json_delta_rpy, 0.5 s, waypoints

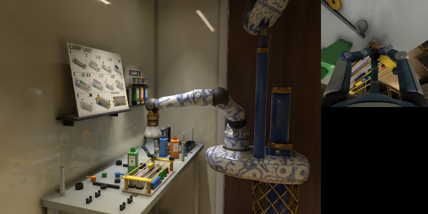R 446 345 79, 0 0 -100, -97 -23 0, 20, tips 0 -17 146, 16 9 146, -16 9 146. Base. Camera -34 1514 430, 35 -93 -8, -94 -35 0

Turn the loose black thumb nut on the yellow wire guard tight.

{"arm": {"position": {"x": 0.0, "y": -0.1, "z": -1.6}, "rotation": {"roll": 0.2, "pitch": 0.3, "yaw": 27.7}, "grip": 0.19, "thumb": {"thumb_x": 0.0, "thumb_y": -2.9, "thumb_z": 0.1}, "index": {"index_x": 3.3, "index_y": 2.2, "index_z": 0.3}, "middle": {"middle_x": -3.6, "middle_y": 1.5, "middle_z": 0.3}}}
